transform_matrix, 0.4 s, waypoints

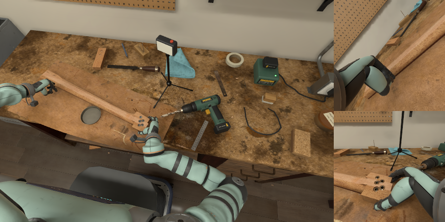R 384 -25 24, 26 66 -71, 93 -36 0, 71, tips 13 -3 104, 19 80 106, 3 80 106. L 478 481 37, 21 -4 -98, -96 17 -21, 0, tips 18 -37 67, 14 -40 105, 5 -37 63. Base. Camera 119 -211 750, 44 13 -89, 20 -98 -4
right matrix: 0.253 0.933 0.256 0.384 0.663 -0.360 0.656 -0.025 0.705 0.004 -0.709 0.024; gripper: 0.071; thumb: 0.013 -0.003 0.104; index: 0.019 0.080 0.106; middle: 0.003 0.080 0.106
left matrix: -0.176 -0.962 0.210 0.478 -0.984 0.172 -0.037 0.481 -0.001 -0.214 -0.977 0.037; gripper: 0.000; thumb: 0.018 -0.037 0.067; index: 0.014 -0.040 0.105; middle: 0.005 -0.037 0.063
base: 0.000 0.000 0.000

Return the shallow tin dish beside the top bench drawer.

right matrix: 0.244 0.936 0.254 0.383 0.669 -0.352 0.654 -0.021 0.701 0.010 -0.713 0.046; gripper: 0.081; thumb: 0.013 -0.017 0.100; index: 0.018 0.095 0.101; middle: 0.003 0.096 0.102
left matrix: -0.174 -0.969 0.173 0.458 -0.985 0.171 -0.034 0.471 0.003 -0.177 -0.984 0.095
